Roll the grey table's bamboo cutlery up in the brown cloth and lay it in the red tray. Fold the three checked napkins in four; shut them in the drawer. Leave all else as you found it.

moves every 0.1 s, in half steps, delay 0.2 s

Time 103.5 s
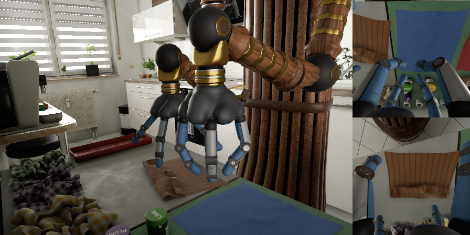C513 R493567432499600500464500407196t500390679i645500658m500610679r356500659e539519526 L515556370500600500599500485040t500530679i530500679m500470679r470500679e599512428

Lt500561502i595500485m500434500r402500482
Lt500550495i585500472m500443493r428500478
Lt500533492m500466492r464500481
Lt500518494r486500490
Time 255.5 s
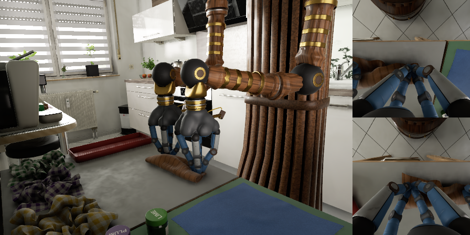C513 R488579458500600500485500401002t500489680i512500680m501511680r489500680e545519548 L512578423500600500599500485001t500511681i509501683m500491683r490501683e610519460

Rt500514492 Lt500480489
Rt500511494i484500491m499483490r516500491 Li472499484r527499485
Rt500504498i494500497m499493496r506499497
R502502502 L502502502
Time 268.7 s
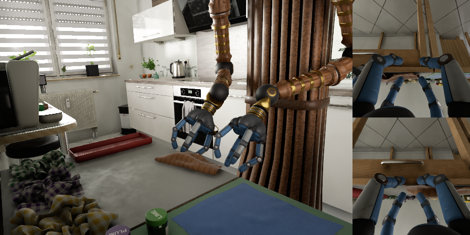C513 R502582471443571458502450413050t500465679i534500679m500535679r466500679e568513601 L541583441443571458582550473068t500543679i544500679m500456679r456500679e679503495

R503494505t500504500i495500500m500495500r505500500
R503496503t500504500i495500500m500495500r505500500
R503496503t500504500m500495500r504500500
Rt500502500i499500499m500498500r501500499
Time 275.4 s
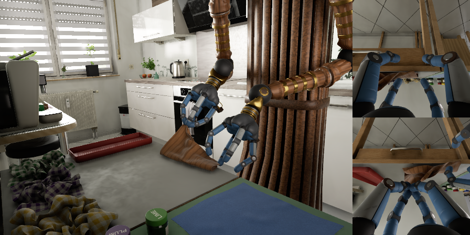C513 R508558477443571458502450413008t500485676i507498673m500513674r490501674e570508611 L534583444443571458582550473087t500553679i554500679m500447679r446500679e673506494

L479502493
L478500489
L478500487
L479500485
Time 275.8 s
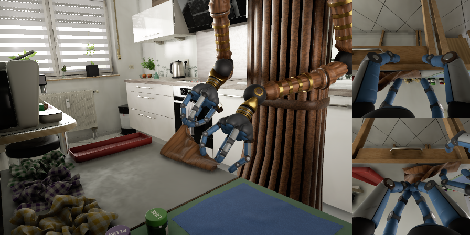C513 R508558477443571458502450413008t500485676i507498673m500513674r490501674e570508611 L529583443443571458582550473087t500553679i554500679m500447679r446500679e669508492

L481500486
L486500489
L489500494
L494502499
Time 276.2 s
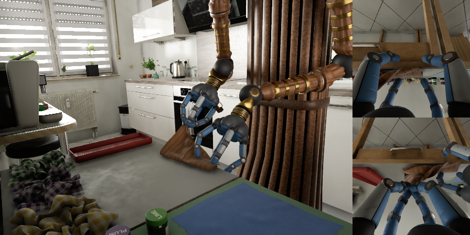C513 R508558477443571458502450413008t500485676i507498673m500513674r490501674e570508611 L525583439443571458582550473087t500553679i554500679m500447679r446500679e666510490

hold
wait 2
Lt500499500i499500500m500502500r502500500
L503500505t500495499i494500499m500506499r507500499
Lt500497500i498500500m500502500r503500500
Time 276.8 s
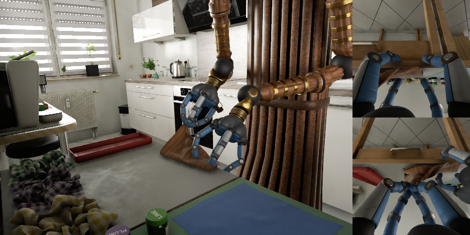C513 R508558477443571458502450413008t500485676i507498673m500513674r490501674e570508611 L524583438443571458582550473087t500553679i554500679m500447679r446500679e664511489

L503500505t500495500i496500500m500505500r505500500
L503500505t500496500i496500500
L503500505t500495500i496500500m500505500r505500500
L503500505t500496500i496500500m500505500r505500500
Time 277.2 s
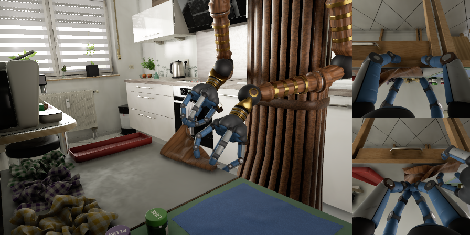C513 R508558477443571458502450413008t500485676i507498673m500513674r490501674e570508611 L524582438443571458582550473077t500548679i550500678m500451679r452500679e665511490

Lt500496500i496500501m500505500r505500500
L501500504t500496500m500504500r504500500
L503500505t500495500i496500500m500505500r505500500
Lt500496500i494500500m500504500r504500500
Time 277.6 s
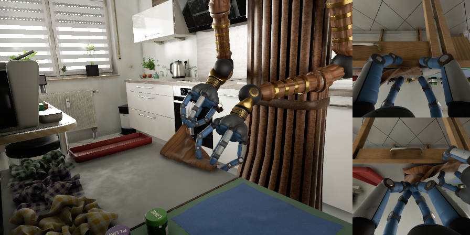C513 R508558477443571458502450413008t500485676i507498673m500513674r490501674e570508611 L525582439443571458582550473066t500543679i545500679m500457679r457500679e665510490

L501500504t500495500m500505500r505500500
L501498504i495500500m500504500r504500500
L503500505t500499500i497500499m500502499r503500499
L503500503t500495498i491500497m500508497r509500497
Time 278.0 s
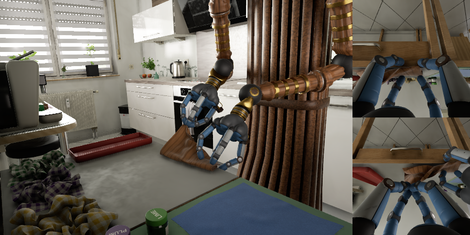C513 R508558477443571458502450413008t500485676i507498673m500513674r490501674e570508611 L525582439443571458582550473053t500536679i539500679m500463679r463500679e666510490

L503500503t500490496i485500494m500515494r515500494
L503500505t500488495i483500493m500516493r516500493
Lm500512495r512500495
L503500505t500495499m500507498
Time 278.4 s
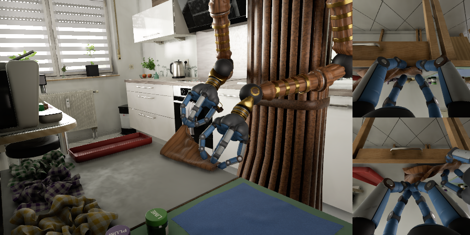C513 R508558477443571458502450413008t500485676i507498673m500513674r490501674e570508611 L526582439443571458582550473031t500527675i525500674m500476674r477500674e666510490

L503500505i497500500
L503500505t500498500i498500500m500503500r502500500
Lt500497500i497500500m500503500r503500500
Li497500500r503500500
